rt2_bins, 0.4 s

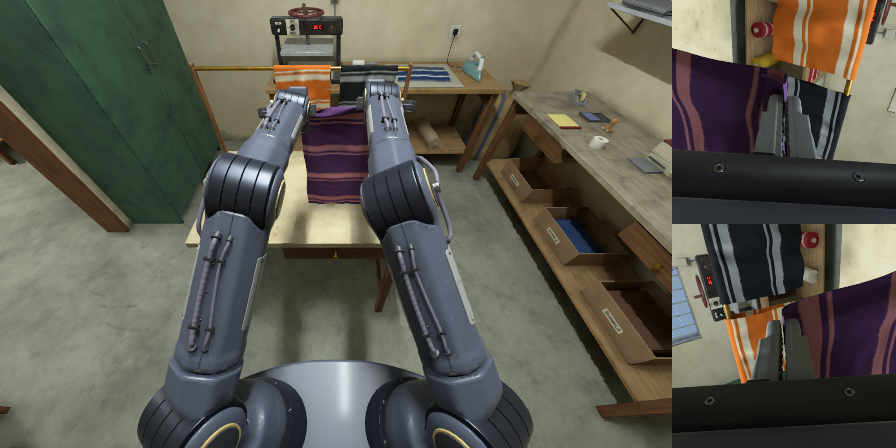R 816 -101 1243, 88 -1 -47, -47 0 -88, 3. L 816 100 1225, 88 0 -47, 47 -1 88, 2. Base. Head 0 50. Camera 53 0 1599, 64 0 -77, 0 -100 0

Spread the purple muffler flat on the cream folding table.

0 56 128 117 128 160 128 242 56 128 118 128 160 128 244 128 128 128 128 128
